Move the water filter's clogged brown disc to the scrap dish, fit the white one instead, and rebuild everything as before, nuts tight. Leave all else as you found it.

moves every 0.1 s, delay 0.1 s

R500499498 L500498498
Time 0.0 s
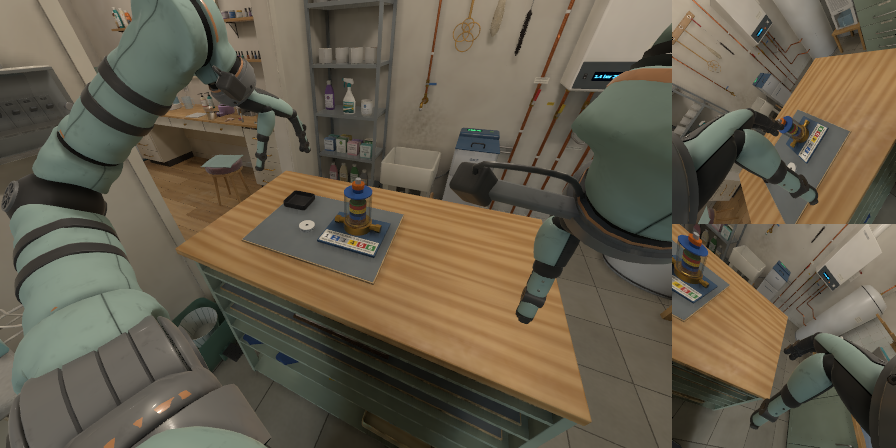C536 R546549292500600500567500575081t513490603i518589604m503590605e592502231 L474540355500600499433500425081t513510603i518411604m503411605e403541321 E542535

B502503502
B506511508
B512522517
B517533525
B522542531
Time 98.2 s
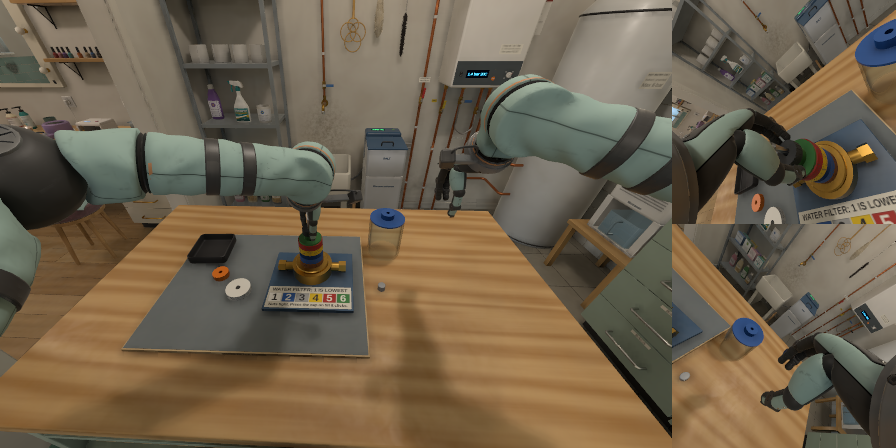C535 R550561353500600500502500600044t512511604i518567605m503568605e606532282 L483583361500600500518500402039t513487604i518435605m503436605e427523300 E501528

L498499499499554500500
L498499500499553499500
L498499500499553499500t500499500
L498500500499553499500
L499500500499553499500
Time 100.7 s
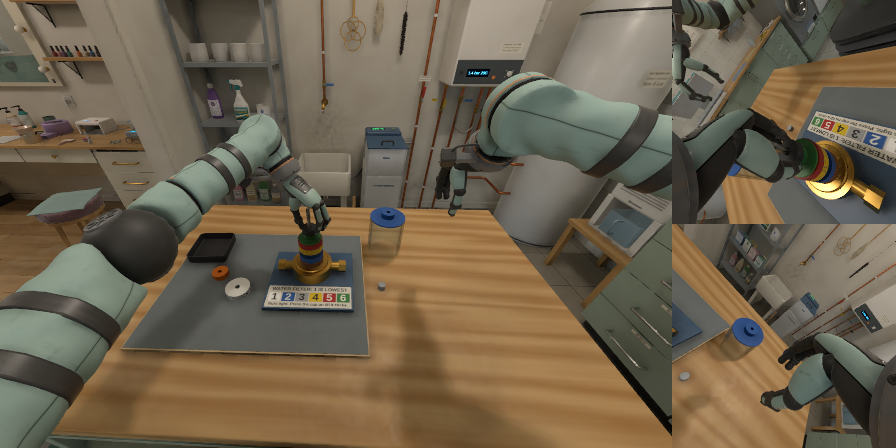C536 R550561352500600500502500600044t512511604i518567605m503568605e607532282 L483583361500600500408500539022t512479604i515443605m503444604e437549306 E501528

L500498498501460500500t506459478m501512496
L500497498501451500500t505464482i500526489m501510497
L500498498500446499500t504470488i500522492m501508498
L500498498501443499500t504477492i499517495m500505498e468491489
L501498498501443500500t504485496i498512497m500503499
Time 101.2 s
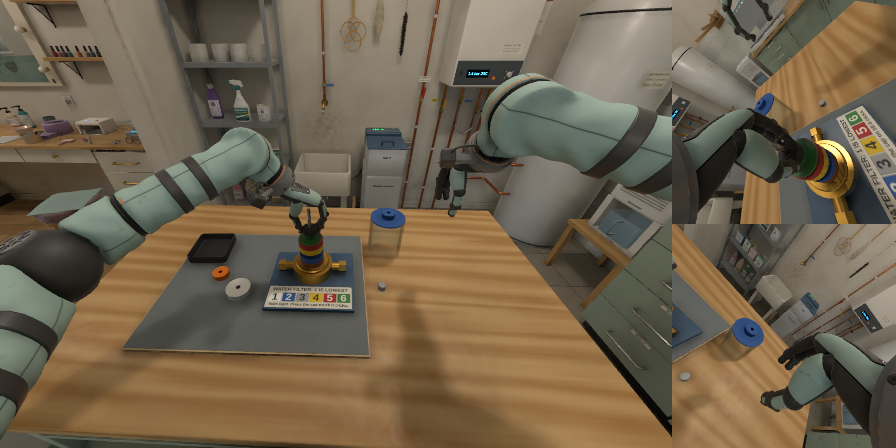C536 R550561353500600500502500600044t512511604i518567605m503568605e607532282 L483583361499600500410499456022t510478604i519443605m504444605e414553301 E501528

L501498498500443499500t504490498i499509498m500502500
L501498498500443499500t505493499i500507499m500501500
L501498499500443500500t505495499i500506499m500501500
L501498499500442501500t505496500i499505499
L500498499501442501500t504495499i499506498
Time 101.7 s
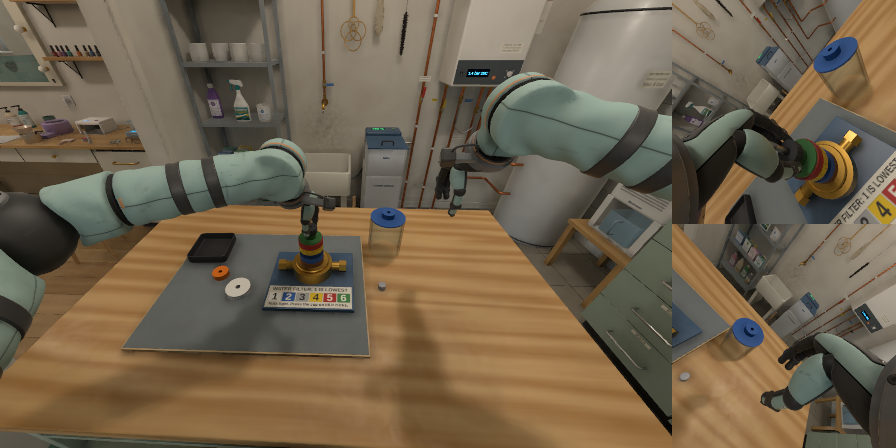C536 R550561353500600500502500600044t512511604i518567605m503568605e607532282 L483582361501600499497499400025t511480604i518442606m503443605e415540300 E501528

L501498499501443501500t504491498i499509497
L500498499500442501500t504486497i500512497m501504499e561477502
L500498499500442502500t504480494i499516495m501506498
L500498499501448502500t505472490i499521493m501508497
L499498499500456501500t505474490i499520493
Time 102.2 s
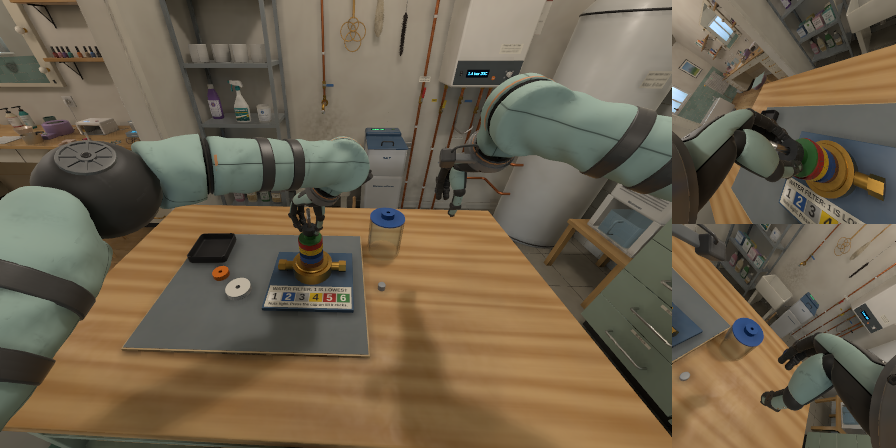C536 R550561353500600500502500600044t512511604i518567605m503568605e606532282 L483583361500600499587499450023t512479604i518443605m504444605e443528303 E501528

L498499499499461501500t505476491i499519493m500507497e556509490
L499498499500476501500t505478493i499517495m500506498
L500497499502492500500t504479494i499515496m500504499
Lt504482495i499514496
Lt503487497i499512497m500503499
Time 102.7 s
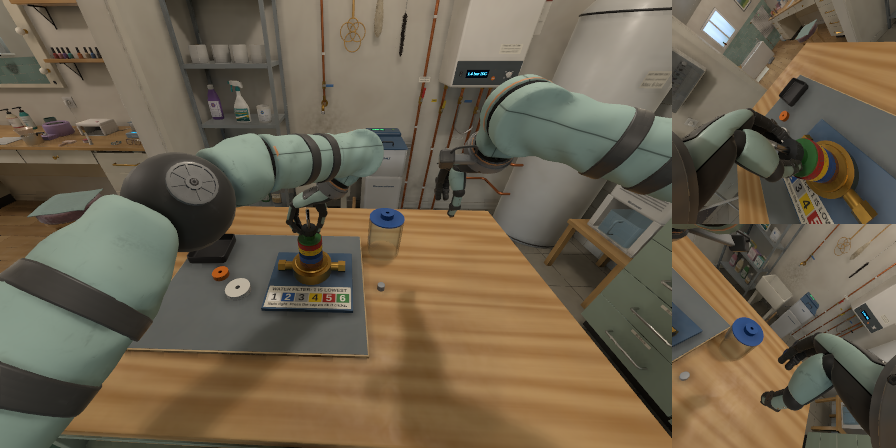C535 R550561353500600500502500600044t512511604i518567605m503568605e606532282 L483583361500600500600500494023t512479604i518442606m503444605e462529300 E501528

Lt503491498i500508498m500502499
L499498499500501501500t501496499i500503499m500501499
L499498499500504500500t500499500i500499500m501500500
L499498499500512500500t500501500i500499500m500499500e493490500
L499498499500521500500t500502500i500499500m500498500
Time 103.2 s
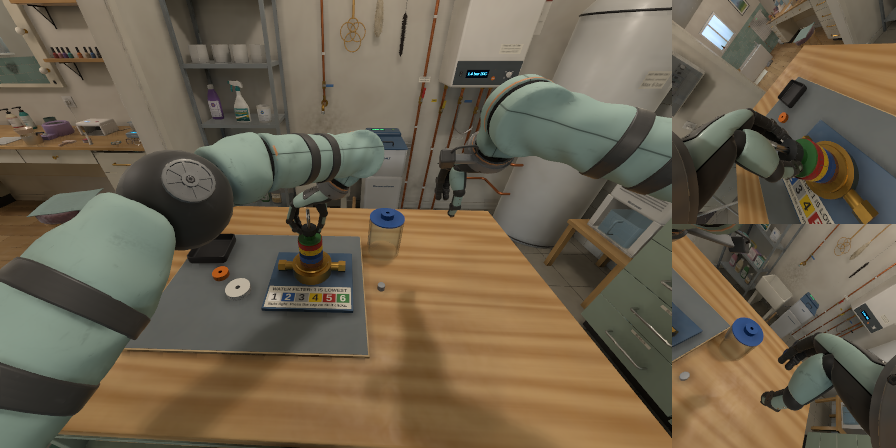C535 R550561353500600500502500600044t512511604i518567605m503568605e606532282 L483583361500600500599500489026t512480604i518441606m503442605e462529300 E501528

L498498499499534500500t500502500i500498500m500498500
L499497499499546500500t500505500i500496500m500495500
L499498498500552499500t500505500i500495500m500493500
L499498498500554499500t501504500m500496500
L499498498500554499500i500499500
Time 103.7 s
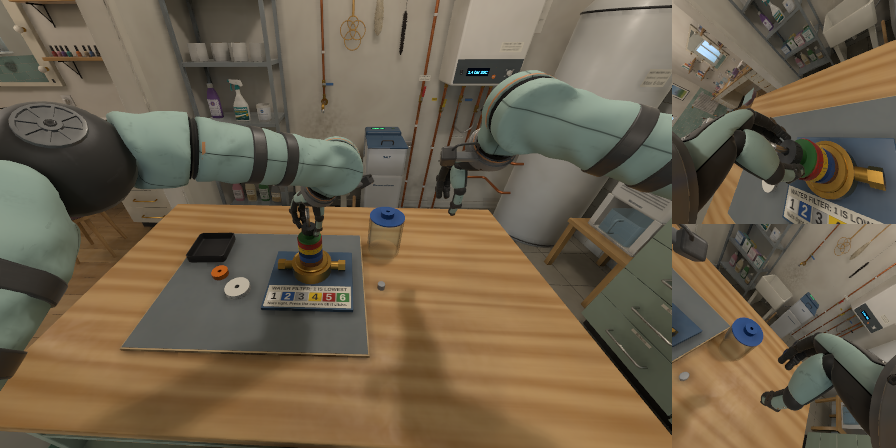C536 R550561352500600500502500600044t512511604i518567605m503568605e606531282 L483582361500600500562500422037t512485604i518436606m503436605e442519299 E501528

L499498498500553499500
L499499499500553500500
L498499499500554500500
L498499499499553499500
L498500500499553499500
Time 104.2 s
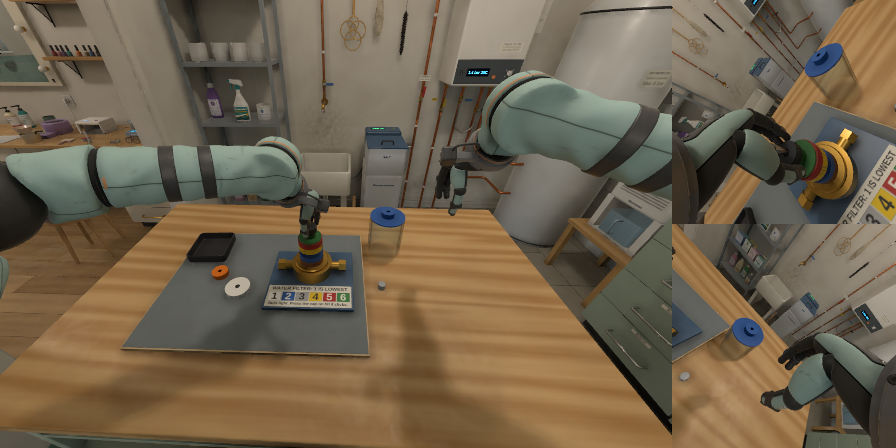C536 R550561352500600500502500600044t512511604i518567605m503568605e607532282 L483582360499600500465500406038t513486604i518435606m503435605e415529298 E501528

L498500500499553500500
L499500500499553500500
L499500500499554499500
L500500499500554499500
L500499498500550500500
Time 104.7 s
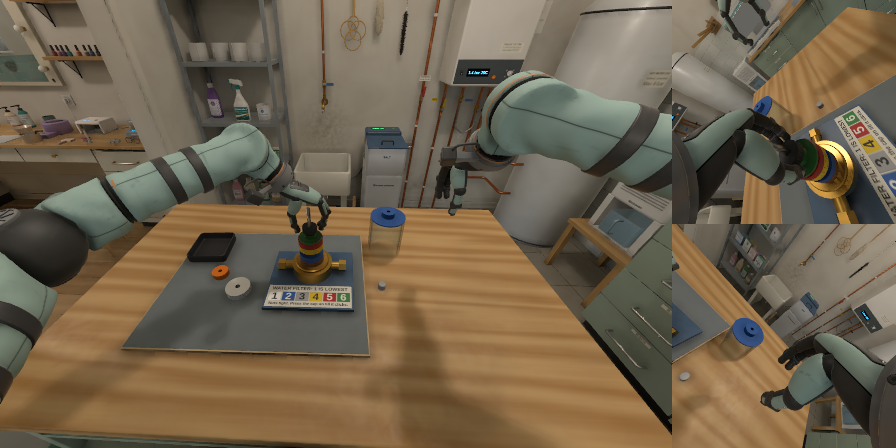C536 R550561352500600500502500600044t512511604i518567605m503568605e607531282 L483582361500600500402500481038t513486604i518435606m503435605e414545301 E501528

L500498499500545500500e562504512
L500499498500535500500
L500501496500518501500
hold
hold
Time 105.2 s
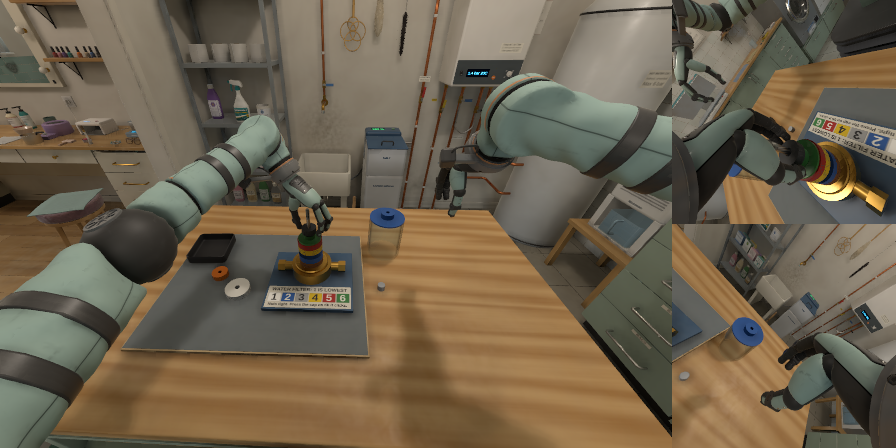C536 R550561353500600500502500600044t512511604i518567605m503568605e606532282 L483582361501600500409501541038t513486604i518435606m503435605e437548306 E501528

hold
hold
Lt500497500i500504499m500502500
Lt500495500i500507499m500505500
Lt500495500i500506500
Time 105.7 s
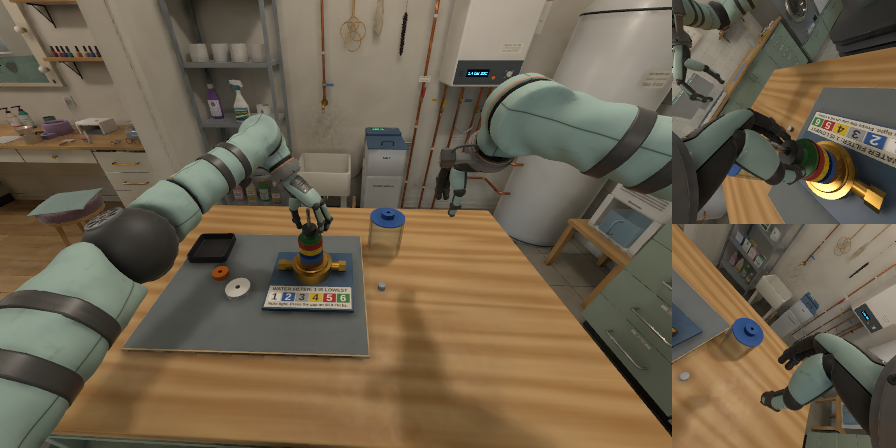C536 R550561353500600500502500600044t512511604i518567605m503568605e606532282 L483582361500600500408501540035t513485604i518438605m503436605e438548306 E501528

Lt500496500i500504500m500505500
Lt500496500i500499500m500505500
Lt500494499i500505499m500502499
Lt502476492i499517495m500507497
Lt505461481i499528488m501512494
L499498497500498500500t506457476i499531485m501514494e502504500
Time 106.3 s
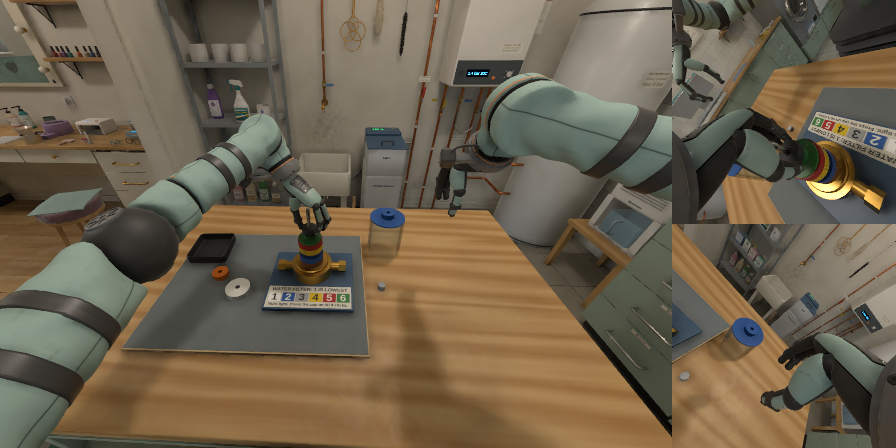C536 R550561353500600500502500600044t512511604i518567605m503568605e606532282 L483582361500600500408500540025t513479604i518442605m503443605e438548306 E501528

L500498497500483500500t506457475i499532484m501515494e477515499
L500498497501465500500t505459478i499531486
L499497497501454500500t505463481i498526489m500511496
L499498498500447500500t506469487i498521492m500509497
L500498498500444499500t507477492i497516495m500506498
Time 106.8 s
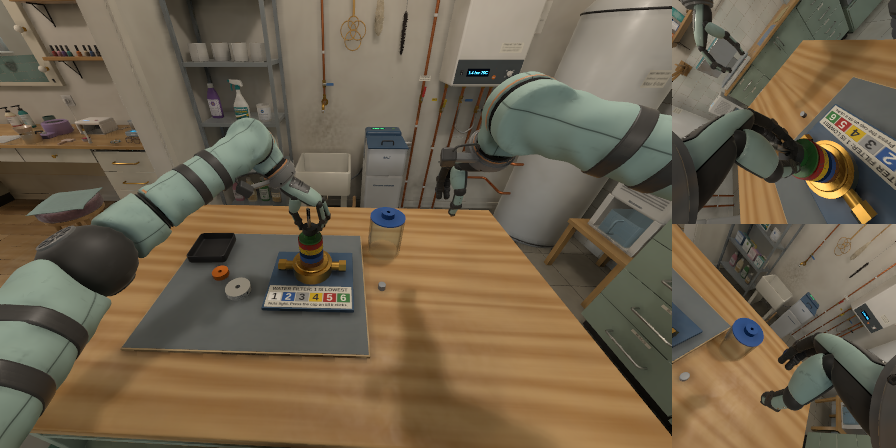C536 R550561352500600500502500600044t512511604i518567605m503568605e607532281 L483582361499600500400499496022t509478604i520444605m503444604e421553303 E501528

L501498498501443499500t509485496i497511497m500503499
L501498498501443499500t508490498i498508498m501502500e492479496
L501498498500443499500t507493498i499507498m501501500
L501498498500443500500t506495499i499506499m501500500
L501498498500442500500t505494499
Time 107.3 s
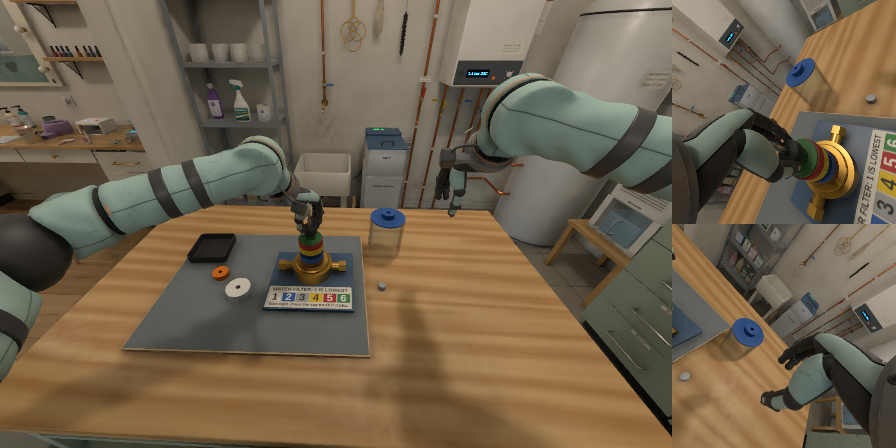C536 R550561353500600500502500600044t512511604i518567605m503568605e607532282 L483582361500600499457499410024t511479604i518442605m503443605e411544299 E501528

L502498499501442501500t504489497i499511497m500503499
L501498499501442501500t504479494i499517495m500507498
L500498499500442501500t505468487i499524491m500510496e558475503
L500498499500442501500t505466485i499526489m501511496
L500498499501446502500t504468486i498525490
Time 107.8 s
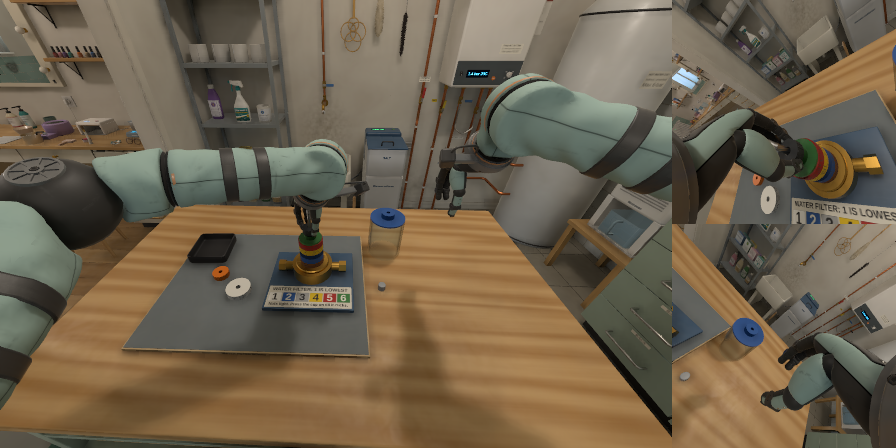C535 R550561353500600500502500600044t512511604i518567605m503568605e607532282 L483583361501600499560499420022t514478604i519442605m503444604e433530303 E501528

L500498500501453502500t504471488i499522492m501508497
L498500499500458501500t502476491i502519494m501506498e557506492
L499498499500469500500t501482495i500515496m501505499e548507490
L500496500501486500500t501486497i498512497m501502500
L499495499t501490498i498510498
